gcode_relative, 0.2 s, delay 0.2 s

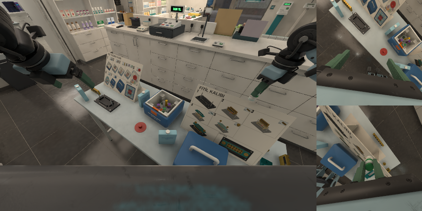R 444 -425 328, 4 0 -100, 46 -89 2, 23. L 405 298 396, 42 0 -91, -1 -100 0, 110. Base. Head 0 47. Camera 94 0 620, 68 0 -73, 0 -100 0

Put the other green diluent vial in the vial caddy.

T1 G91 G1 X-0.1 Y45.8 Z-5.3 A-0.3 B0.0 C6.5 S16.9
